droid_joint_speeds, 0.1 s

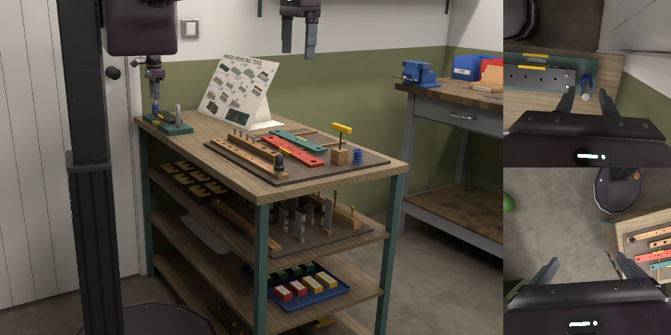R joints 10 126 0 128 -75 34 129, 339 -369 1237, 0 0 -100, 0 100 0, 110. L joints 53 80 -109 34 -46 39 71, 212 783 925, 0 0 -100, -18 98 0, 45. Torso joints 882. Base. Camera -156 -1420 1361, 33 89 -33, 94 -34 1

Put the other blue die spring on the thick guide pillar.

[0.00, 0.00, 0.00, 0.00, 0.00, 0.00, 0.00, 0.00, 0.70, 0.69, 0.34, 0.59, -0.90, -0.70, -0.69, 0.59, -0.001, 0.000, 0.000, 0.00]
